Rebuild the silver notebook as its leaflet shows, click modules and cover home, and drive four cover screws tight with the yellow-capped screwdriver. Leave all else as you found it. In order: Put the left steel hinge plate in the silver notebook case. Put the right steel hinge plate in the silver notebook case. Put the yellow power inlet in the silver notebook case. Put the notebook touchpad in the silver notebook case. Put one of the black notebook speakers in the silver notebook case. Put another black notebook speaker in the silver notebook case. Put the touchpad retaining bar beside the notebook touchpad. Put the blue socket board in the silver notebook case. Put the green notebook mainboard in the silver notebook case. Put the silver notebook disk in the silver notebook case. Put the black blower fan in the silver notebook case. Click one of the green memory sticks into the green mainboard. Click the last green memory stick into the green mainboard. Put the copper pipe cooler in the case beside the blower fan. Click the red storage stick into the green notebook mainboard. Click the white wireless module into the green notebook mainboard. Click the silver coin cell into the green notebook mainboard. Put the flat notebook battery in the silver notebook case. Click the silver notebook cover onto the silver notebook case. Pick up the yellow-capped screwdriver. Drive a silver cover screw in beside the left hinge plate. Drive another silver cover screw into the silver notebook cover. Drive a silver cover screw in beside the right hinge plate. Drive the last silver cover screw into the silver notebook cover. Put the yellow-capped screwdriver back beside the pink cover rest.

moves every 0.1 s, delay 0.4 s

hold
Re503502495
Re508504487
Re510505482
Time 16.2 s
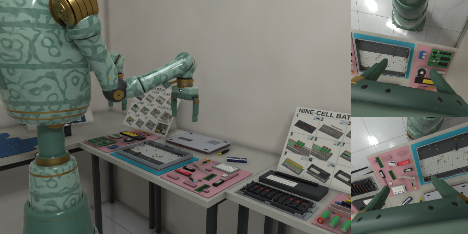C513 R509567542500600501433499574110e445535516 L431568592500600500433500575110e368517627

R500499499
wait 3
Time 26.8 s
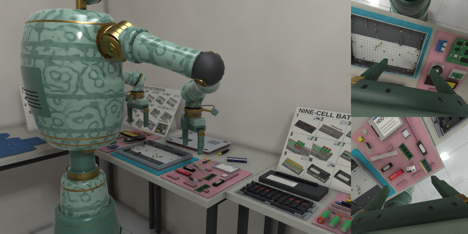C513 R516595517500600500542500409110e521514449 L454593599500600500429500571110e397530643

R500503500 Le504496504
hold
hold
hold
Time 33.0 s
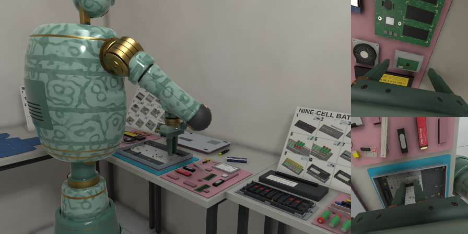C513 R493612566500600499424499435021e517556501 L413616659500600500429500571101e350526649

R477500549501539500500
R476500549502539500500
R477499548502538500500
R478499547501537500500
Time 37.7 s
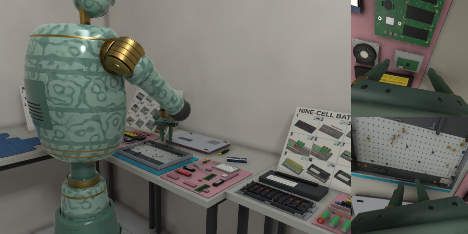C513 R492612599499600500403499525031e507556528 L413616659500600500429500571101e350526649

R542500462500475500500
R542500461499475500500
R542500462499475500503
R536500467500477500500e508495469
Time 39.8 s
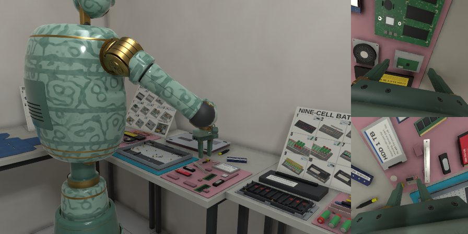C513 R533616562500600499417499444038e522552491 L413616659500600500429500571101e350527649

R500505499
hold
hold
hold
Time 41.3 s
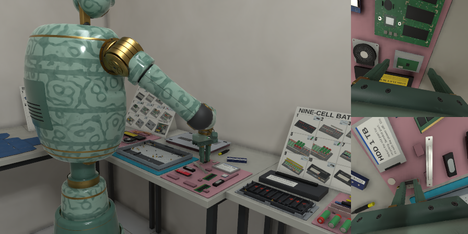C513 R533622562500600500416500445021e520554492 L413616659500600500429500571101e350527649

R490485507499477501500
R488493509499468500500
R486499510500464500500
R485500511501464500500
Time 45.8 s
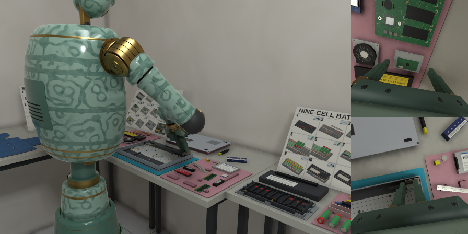C513 R511617578535592518571487431021e514560499 L413616659500600500429500571101e350527649

R499507498
R498506498
hold
hold
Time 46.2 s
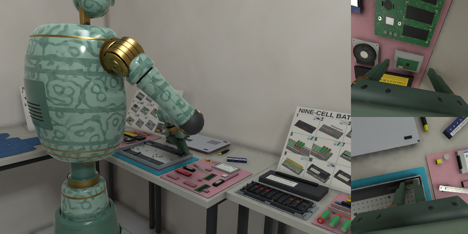C513 R511619578537591519571486431021e514561499 L413616659500600500429500571101e350527649

R497500497
R497495497
R498491498
R499489500
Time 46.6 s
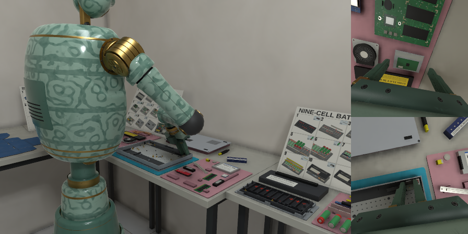C513 R511619579537591519571486431021e514561499 L413616659500600500429500571101e350527649

R500492500
hold
hold
hold
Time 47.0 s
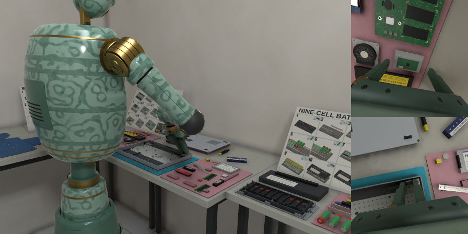C513 R510616578536592518571486431021e514560499 L413616659500600500429500571101e350527649

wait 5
R498504498501500500500
R497508496
R498509496
R499508498
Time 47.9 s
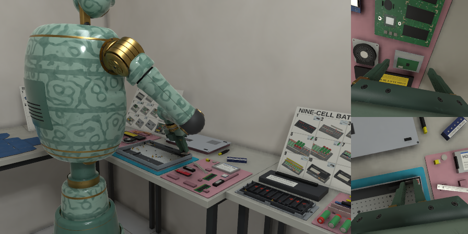C513 R510615578536592518571486431021e514560499 L413616659500600500429500571101e350527649

R499508499
R499509498
R498508498
hold
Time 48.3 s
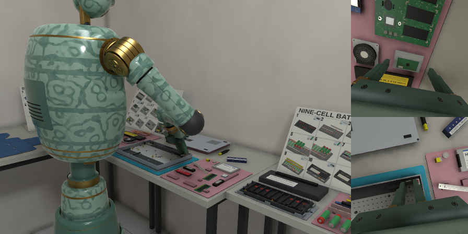C513 R510618577537591520571487431021e514561498 L413616659500600500429500571101e350527649

hold
R498504498
R498499497
R498495498
R499491498
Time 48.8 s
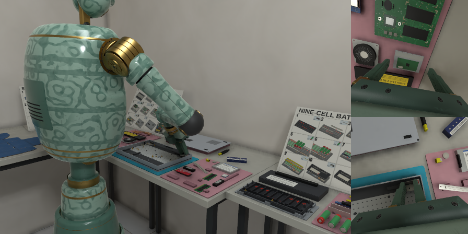C513 R510618577537591520571486431021e514561498 L413616659500600500429500571101e350527649

R499492499
R500497500
hold
hold
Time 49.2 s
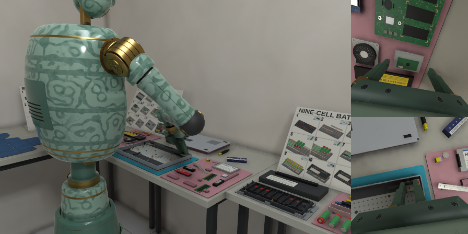C513 R510616577536591519571487431021e514560498 L413616659500600500429500571101e350527649

hold
hold
hold
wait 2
R498504499
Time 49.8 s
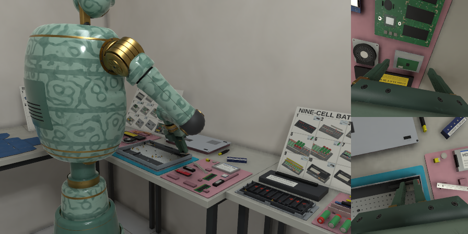C513 R510616577536591519571487431021e514560498 L413616659500600500429500571101e350527649

R498508499
R498509499
R499507500500500501500
R499507499
R499508499
R499508499
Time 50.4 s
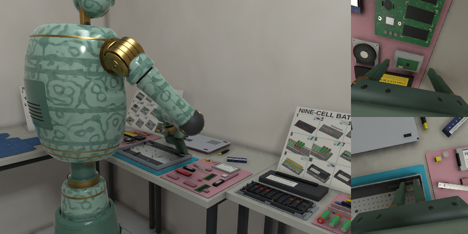C513 R509618577537591519571486431021e514561498 L413616659500600500429500571101e350527649

hold
hold
R499504499
R499499499
R499495499
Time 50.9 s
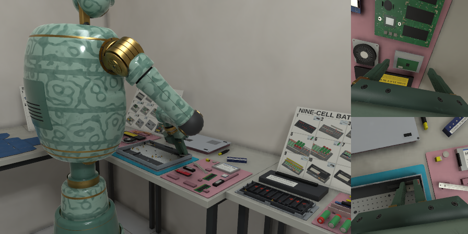C513 R509618577537591519571486431021e513561498 L413616659500600500429500571101e350527649

R499491499
hold
R500497500
hold
hold
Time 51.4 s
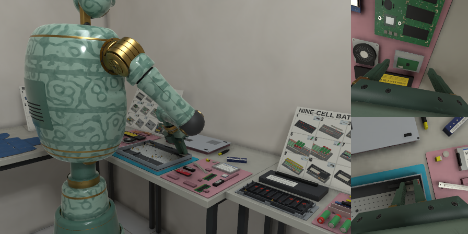C513 R509616577535592519571487431021e514560498 L413616659500600500429500571101e350527649

hold
hold
hold
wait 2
R502500501504500502500
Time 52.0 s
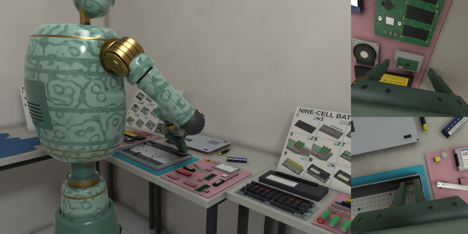C513 R509616577535592519571487431021e514560498 L413616659500600500429500571101e350527649

R504501502508501503500
R505502502509501504500
R504502501508501504500
R503500501505500503500
R501499500502500501500
R500499500501500500500
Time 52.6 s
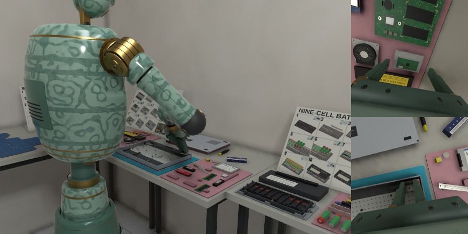C513 R511616578531591528570497429021e515559494 L413616659500600500429500571101e350527649

hold
R500500499
hold
hold
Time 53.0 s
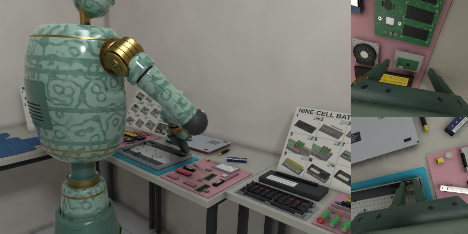C513 R511616578530590531570501429021e516559492 L413616659500600500429500571101e350527649

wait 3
R499503500501500499500
R499507500502501498500
R499507499
R500506499
R500504499
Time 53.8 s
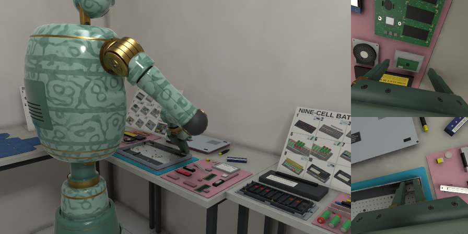C513 R511617578530590531570501429021e516559492 L413616659500600500429500571101e350527649

R500504500
hold
hold
hold
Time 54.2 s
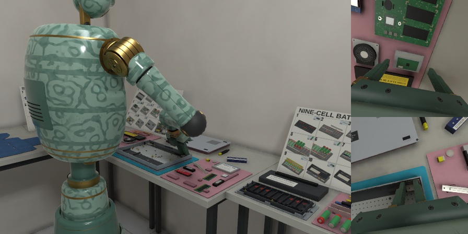C513 R511619577532589532570501428021e515560491 L413616659500600500429500571101e350527649

R499502500499500500510
R499502500500500500504
R500502500
R500502499500500501500
hold
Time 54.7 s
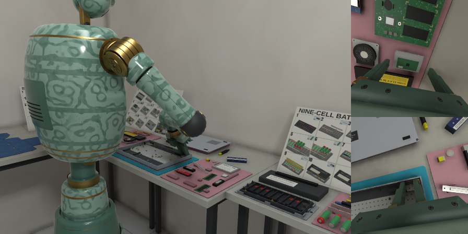C513 R511620578533589532570500428030e515560491 L413616659500600500429500571101e350527649

hold
hold
hold
R501491500
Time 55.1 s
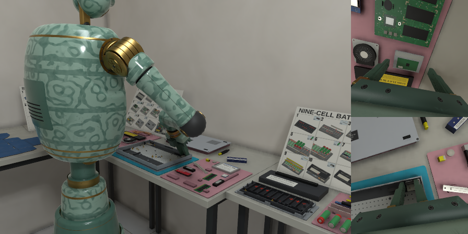C513 R511620578532589532570501428025e515560491 L413616659500600500429500571101e350527649

R501481499
R504477499500502500500
R506482499501505500500
R505490500503510500500
R504496499505515500500
R503499499506518500500
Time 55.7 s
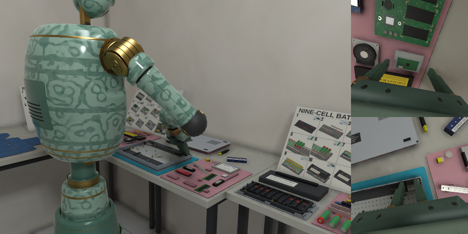C513 R512614577532589532569501428025e516558491 L413616659500600500429500571101e350527649

R503498499506518500500
R503499499506518500500
R504499498506518500500
R504499498506518500500
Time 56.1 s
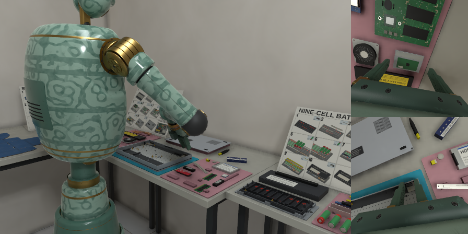C513 R514611577538587530554506416025e514560491 L413616659500600500429500571101e350527649

R504498498507518500500
R504499498506518499500
R504500498506518499500
R504500498506518500500
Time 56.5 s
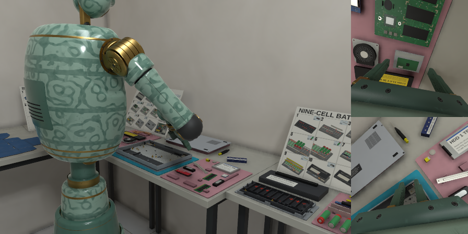C513 R515611577545585527533513406025e510564492 L413616659500600500429500571101e350527649

R504499498506518500500
R504499498506518500500
R505499498506518500500
R504500497506518500500
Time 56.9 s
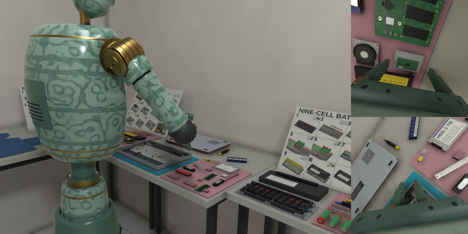C513 R517611576552583522507522403025e505568493 L413616659500600500429500571101e350527649

R504499497506518500500
R504500497506518500500
R504499498506518499500
R503500498506518500500
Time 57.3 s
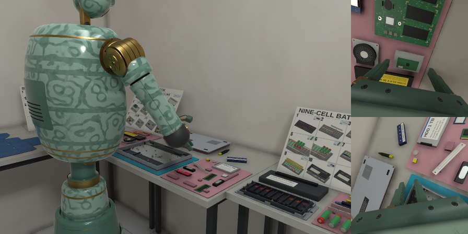C513 R519610575556581515481530407025e499572496 L413616659500600500429500571101e350527649

R504499497506518500500
R504500497506518500500
R504500497506518500500
R503499498506518500500
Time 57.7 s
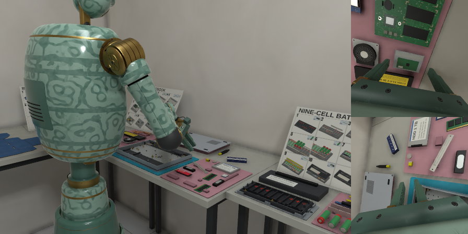C513 R521610574559581506455539420025e492576499 L413616659500600500429500571101e350527649

R503499498506518500500
R503500497505518499500
R503500497506518499500
R503500498506518500500
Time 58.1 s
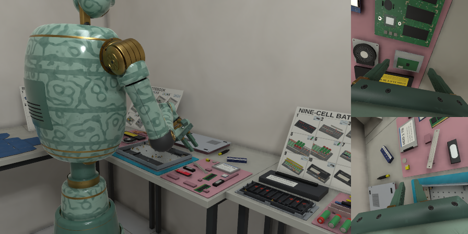C513 R522610573559581498437544436025e486578503 L413616659500600500429500571101e350527649

R503500498506518500500
R503499498506518500500
R503499497506518500500
R503500497506517500500
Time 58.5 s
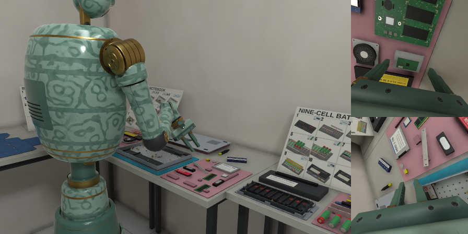C513 R524610572558581489423549458025e480579508 L413616659500600500429500571101e350527649

R502500498506517500503
R502500498506518500500e494497512
R503500498506518500500
R503500498506518500500
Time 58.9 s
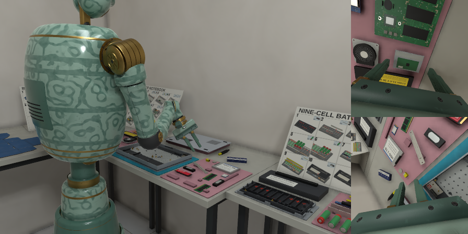C513 R525611571553583481415551488025e475579514 L413616659500600500429500571101e350527649

R502500498506518500500
R502500498506518500500
R502500499506518500500
R502500499506518500500e498496511
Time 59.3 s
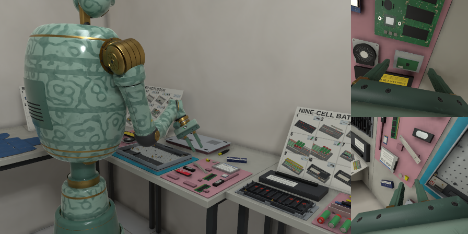C513 R527611571547585476415551512028e472577519 L413616659500600500429500571101e350527649

R502500498506518500500e503497507
R502500498506518500500
R502499499506518500500e505496506
R502500499506518500500
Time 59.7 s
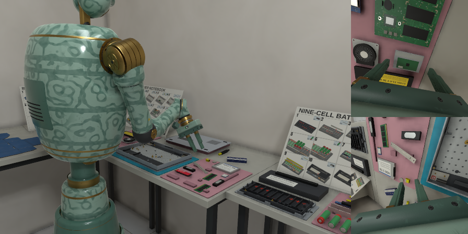C513 R528611570540587471421548538028e470576524 L413616659500600500429500571101e350527649

R503500499506518500500e505496505
R502500499506518500500
R502500499506518500500e502497506
R502500499506518500500
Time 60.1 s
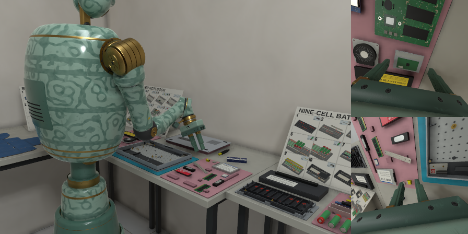C513 R528611570532590470435544562028e472574527 L413616659500600500429500571101e350527649

R503500499506517500500e505497503
R502500500506517500500
R502500499506518500500
R502500500506518500500e502497505
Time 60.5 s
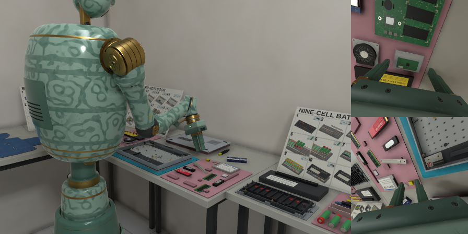C513 R530611569522593470457537582028e473573530 L413616659500600500429500571101e350527649

R503500500506518500500e506499501
R503500500506518500500
R502500500506518500500
R502499500506518500500
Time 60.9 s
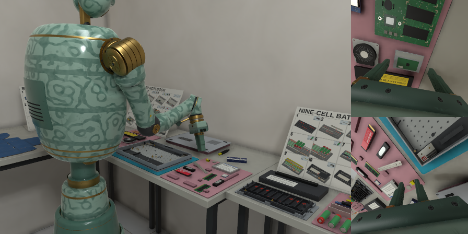C513 R530611569516595473477530593028e473571532 L413616659500600500429500571101e350527649

R503500500506518500500e502499501
R503500500506518500500
R502500500506518500500e503500498
R501500501506518500500
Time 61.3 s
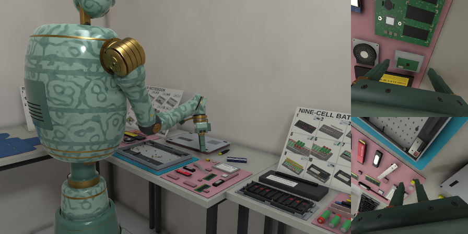C513 R532612569508597479506521598028e474570533 L413616659500600500429500571101e350527649

R501500500506518500500e501501498
R501500500506518500500
R502501500506517500500e501503495
R501500501506518500500
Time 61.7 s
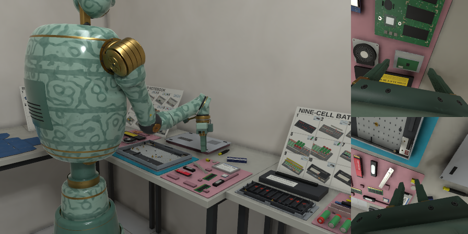C513 R533612570504599485529513595028e475570533 L413616659500600500429500571101e350527649

R501500501506518500500
R502501501505515500500
R503503500504512500500
R504509500503507500500e505503492
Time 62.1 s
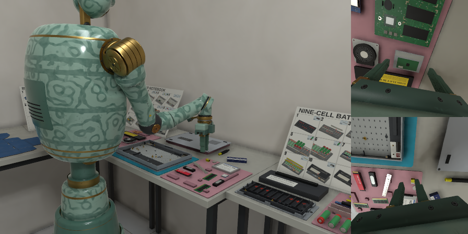C513 R533612570501600493552505585028e475571532 L413616659500600500429500571101e350527649

R505514499
R504511498
hold
hold
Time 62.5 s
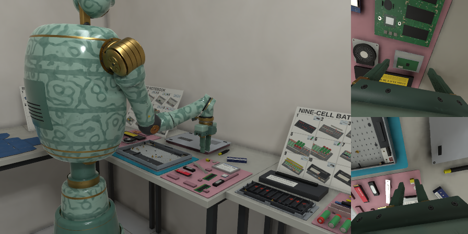C513 R534613570500600500569500572028e475571532 L413616659500600500429500571101e350527649

hold
hold
hold
hold
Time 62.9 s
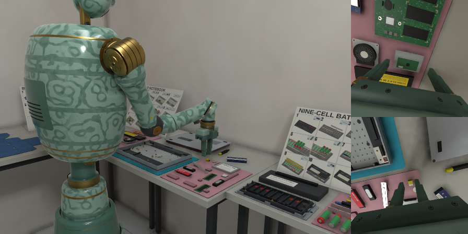C513 R536617570500600501569500572028e476572530 L413616659500600500429500571101e350527649

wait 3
R501506500500500500491
R501512501
R501513501
R500510500
hold
